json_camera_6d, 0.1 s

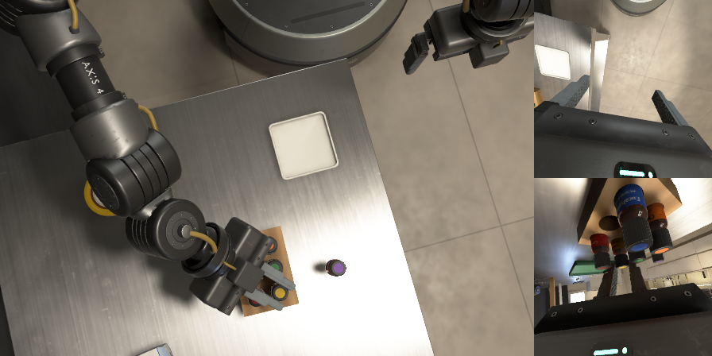R 17 158 840, 66 48 58, 52 -85 11, 21. L 244 -163 797, 0 13 99, 97 -26 4, 110. Camera 928, 0 -13 -99
{"right": {"position": [0.017, 0.158, 0.840], "rotation": [-0.549, -0.229, 0.804, 0.519, -0.848, 0.112], "gripper": 0.021}, "left": {"position": [0.244, -0.163, 0.797], "rotation": [-0.258, -0.958, 0.127, 0.966, -0.255, 0.037], "gripper": 0.110}}

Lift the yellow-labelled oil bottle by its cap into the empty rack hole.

{"right": {"position": [0.017, 0.156, 0.829], "rotation": [-0.549, -0.230, 0.804, 0.519, -0.848, 0.112], "gripper": 0.000}, "left": {"position": [0.244, -0.163, 0.797], "rotation": [-0.258, -0.958, 0.127, 0.966, -0.255, 0.038], "gripper": 0.110}}
